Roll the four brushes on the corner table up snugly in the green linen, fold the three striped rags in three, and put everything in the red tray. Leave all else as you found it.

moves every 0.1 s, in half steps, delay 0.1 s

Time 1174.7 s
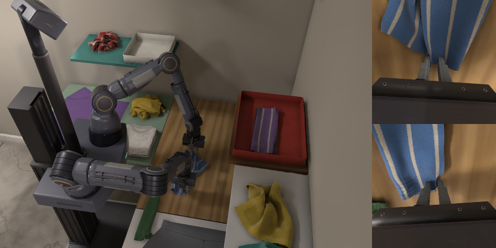C544 R486848491504600499598496479012e462745431 L497849550501600499402501521015e468723580

hold
L496502500
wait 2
R496498500
R496496500 L496500500
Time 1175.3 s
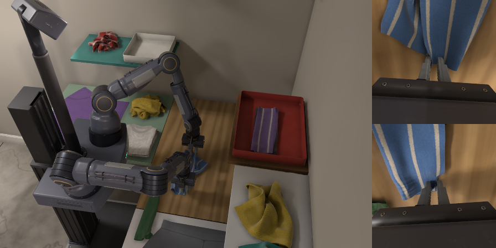C544 R486848491505600499598495479012e462745431 L497848550502600499402502521012e468722579

R497492499 L496498500
R497490499499500498497 L496498500500500500497
Re499502494 L497498499500500500497
R496496500 L497498499500500500497
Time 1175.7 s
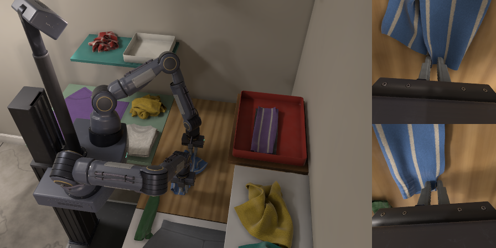C544 R486847491505600499598495479012e462743431 L497848551502600499402502521012e468722579

hold
R496498500500500500497 L498498501500500500497
hold
R497500499500500500497
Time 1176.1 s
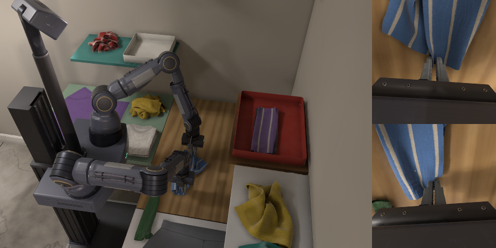C544 R485847492505600499598495479002e462744431 L497848551502600499402502521007e468721580

L499504498502500499497
hold
R499500498502500499506
hold
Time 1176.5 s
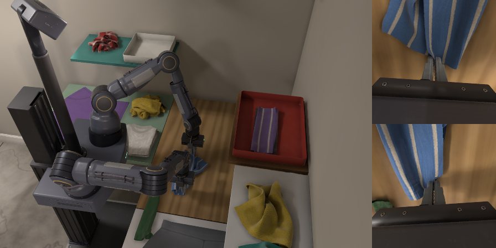C544 R485847492505600499598495479002e462744431 L496847550502600500402502521002e468721579

R499498498500500500500
hold
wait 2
R497498499 L498504501
R496486500501500502500 L497492502
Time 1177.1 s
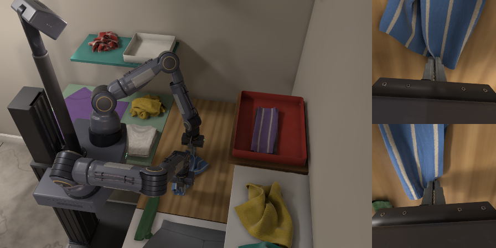C544 R485847492505600499598495479002e462744430 L496847550502600500402502521002e468721579

R494476501500500504500 L495480503500500500500
R491470501500500504500 L494472501
R489470502500500504500 L491468501501500502500
R491468501500500504500 L491468501
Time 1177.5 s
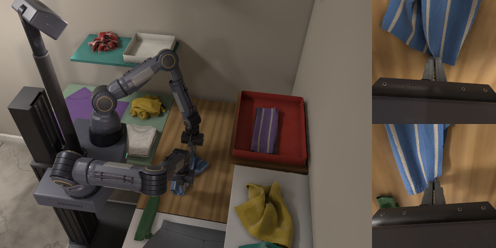C544 R484843492503600499598497479002e461742430 L496844551502600500402502521002e466718580

R492470502500500504500 L493470500
R494482501 L496482500
L497492499
L497498499
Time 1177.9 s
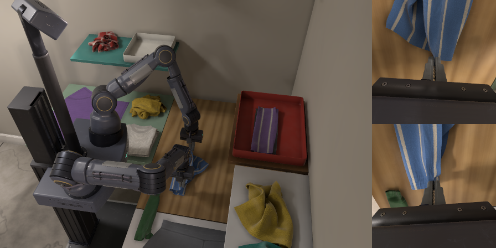C544 R483837492500600500598500479002e461738429 L495839551501600500402501521002e464714581

hold
hold
R497486499 L497484499
R496470500 L500468500
R497460502501500497500 L500456500
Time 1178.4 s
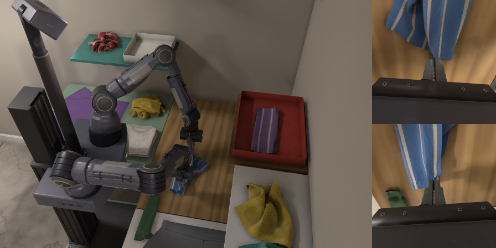C544 R483836492500600500598500479002e461738429 L494838551501600500402500521002e463713581

R497458502e494480490 L497452499499500498500
R497454502 L498448501
R497454499499500498500 L500450500499500498500
R501452502 L502452499501500497500e475476513
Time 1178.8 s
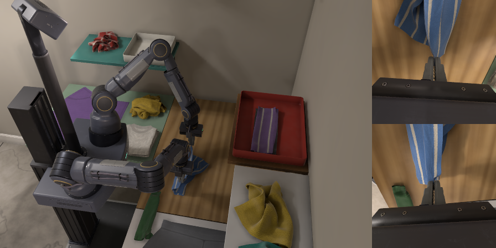C544 R482828493501600500598499479002e459733427 L495828551501600500402501521002e458706583

R503454501500500496500 L502452499500500496500e474476511
R506454499500500496500 L506452499500500496500
R511452498499500494500 L511452498500500496500
R515452498 L515452498500500496500
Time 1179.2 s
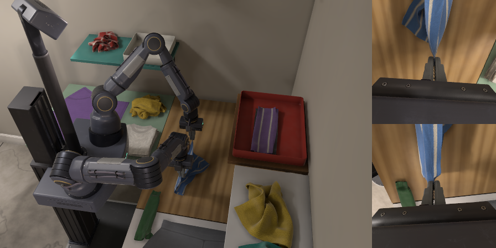C544 R483818493504600499598496479002e457726426 L496818551504600499402504521002e453700585

R515452498500500496500 L518452499497498495500
R517450497500500496500 L518452499497500495500
R520450498499500494500e492482498 L520450498500500496500
R524450497499500494500e495486499 L521448496500500496500
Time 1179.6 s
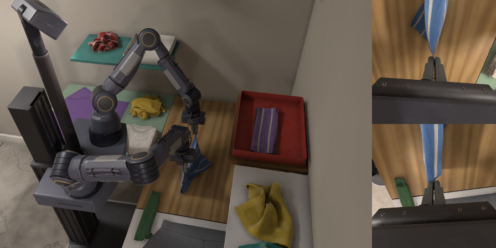C544 R487807493507600499598493479002e455720426 L500808551508600498402508521002e448696586

R527446495499500494500 L526446496499500494500
R530442496499500494500 L531444497499500494500
R533446496499500494500 L535446495499500494500
R536452494499500494500 L536450494499500494500
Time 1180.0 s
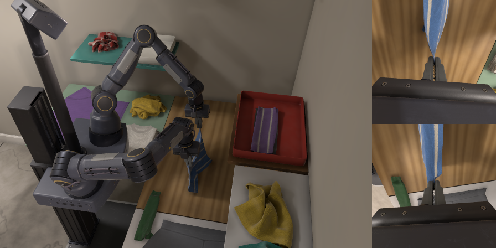C544 R493796492511599498597488480002e453716426 L505796551511599497403512520002e444692585

R536462494499500494500 L536460494500500493500
R533472492499500494500 L533472492499500494500
R530480491499500494500 L530480491499500494500
R526486493499500494500 L526486493499500494500
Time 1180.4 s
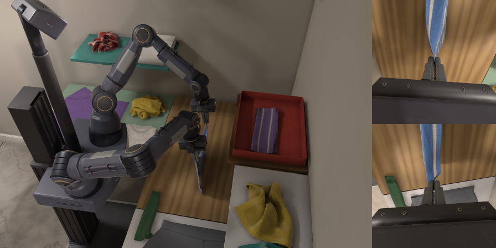C544 R501788491515599497597484480002e452713428 L513788550516599496403516520002e444691584

R522490494e505508504 L522490494500500496500
R511494495e504510500 L512494497
L503496498
R499498498499500498500
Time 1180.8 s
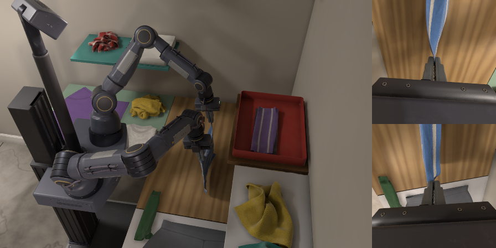C544 R506786490518598496596482480002e453713428 L518786549518598496404519520002e445692584

hold
hold
hold
hold
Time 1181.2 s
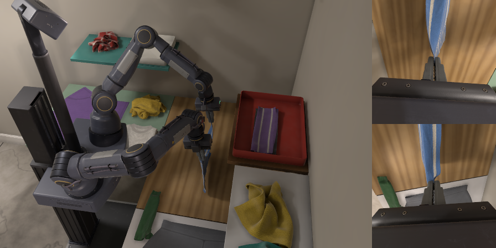C544 R506786490518598496596481480002e453713428 L519786549518598496404519520002e446692584

hold
hold
hold
hold
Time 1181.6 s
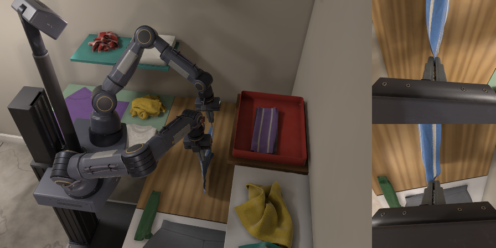C544 R506786490518598496596481480002e453713428 L518786549518598496404519520002e446692584

hold
hold
hold
hold
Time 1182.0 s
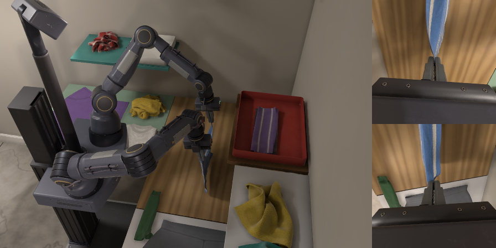C544 R506786490518598496596481480002e453713428 L518786549518598496404519520002e446692584

hold
hold
hold
hold
